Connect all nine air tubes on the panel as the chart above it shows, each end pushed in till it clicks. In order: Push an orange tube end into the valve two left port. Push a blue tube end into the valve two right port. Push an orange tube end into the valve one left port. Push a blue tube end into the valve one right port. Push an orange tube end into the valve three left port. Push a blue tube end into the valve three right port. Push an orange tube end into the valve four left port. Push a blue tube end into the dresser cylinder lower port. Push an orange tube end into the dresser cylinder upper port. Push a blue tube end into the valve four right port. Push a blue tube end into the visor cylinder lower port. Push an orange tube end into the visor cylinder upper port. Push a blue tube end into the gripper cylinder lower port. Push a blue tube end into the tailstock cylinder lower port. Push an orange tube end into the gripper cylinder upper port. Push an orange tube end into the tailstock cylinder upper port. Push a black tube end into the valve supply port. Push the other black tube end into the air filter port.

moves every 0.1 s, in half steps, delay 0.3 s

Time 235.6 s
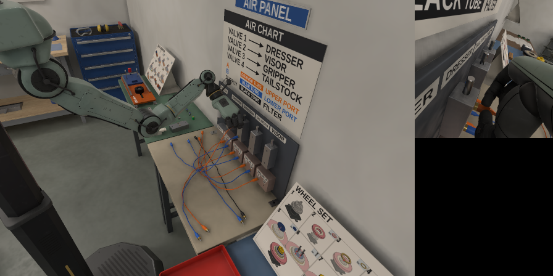C537 R536663489533594497541483411000t520543628i524567631m508554576r487552568e438641463

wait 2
Rt502508496i502491495
Rt499500500i500499500
Rt500499500i500501500
hold
Rt501499499i500500499
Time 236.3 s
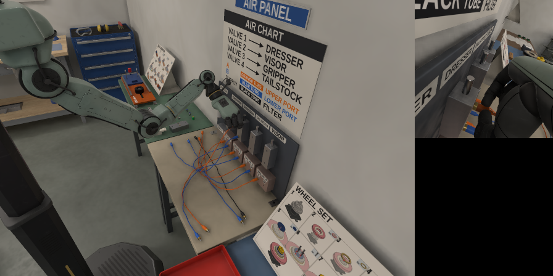C537 R535663489533594497541483411000t520543628i524567631m508554576r487552568e438641463

R500502500i500500499
Rt500495500i499504499m500500501r500500501
R500500500t501492502i499510499m500499506r500498505
Rt502492502i499511500m500498509r500497508
Rt501496500i499506500m500498509r500497508
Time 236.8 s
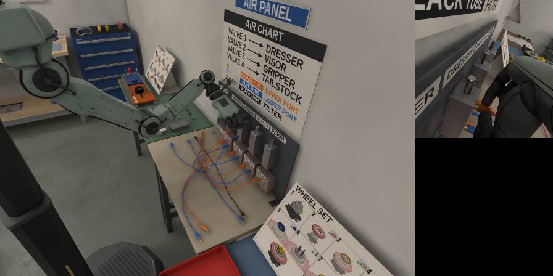C537 R536663489533594497542483411002t520541627i524570631m508554576r487552568e438641463

Rt501499499i500501500m499500507r500499506
hold
R498498499m500501503r500500502
R495494497
R489488497
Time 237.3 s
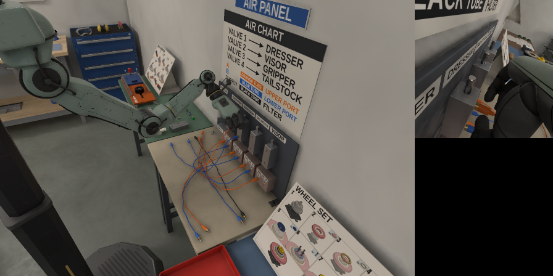C537 R536663489533594497542483411014t522533628i523580630m508552587r487549578e438641463

R484484494
R481480487500502500500
R478480477500504500500
R477484465502508499500
R477492453503514497500
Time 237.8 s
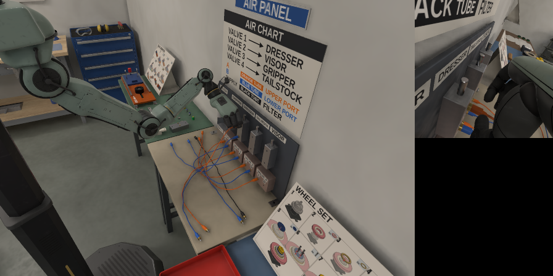C537 R532660488533594497541483411014t522533628i523580630m508553589r487548579e436642462

R483500436503518497500
R485510423503522497500
R490518413505524494500
R494526412506524494500
R497532413506524494500
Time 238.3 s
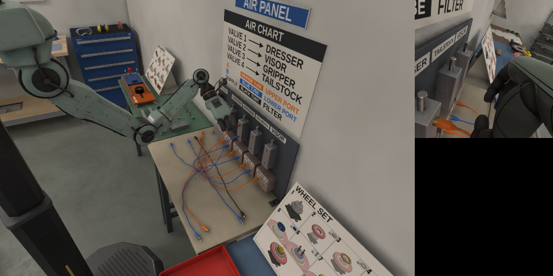C537 R527658473535594496528485405014t522533628i523580630m508553589r487548579e433648455

R499536415505524496500
R501540414505526496500
R504544415505526496500
R504550415505526496500
R504554415505526496500
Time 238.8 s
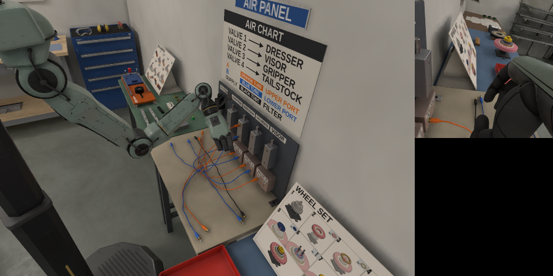C537 R526666451538592494507490401014t522533628i523580630m508553589r487548579e431653446

R505556419504526499500
R506558423504526501500
R505562427504526501500
R504566432504526499500
R504566438502524499500
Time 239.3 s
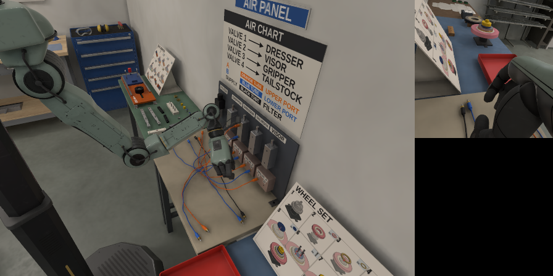C537 R528682425538592488480496402014t522533628i523580630m508553589r487548579e431657434

R502568445502522499500
R501568454502520499500
R500564465502514501500
R499550475502508499500
R498534486
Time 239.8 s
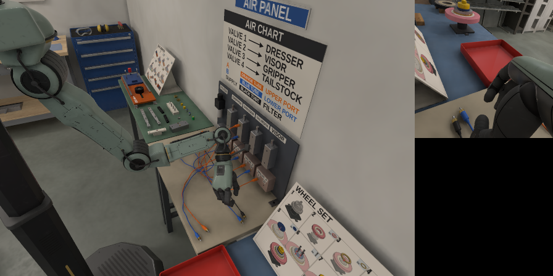C537 R528702408535592483458499409014t522533628i523580630m508553590r487548579e434656429

R498518492
hold
hold
hold
hold
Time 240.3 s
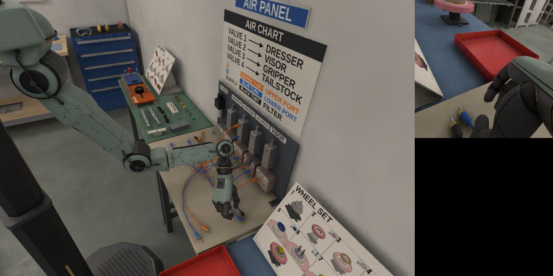C537 R528710404535592482455500411014t522533628i523580630m508553590r487548579e434656427

R509508495508500498500
R518518490513500494500
R521522487514500492500
R521524487514500492500
R512522492511498495500
R503520497
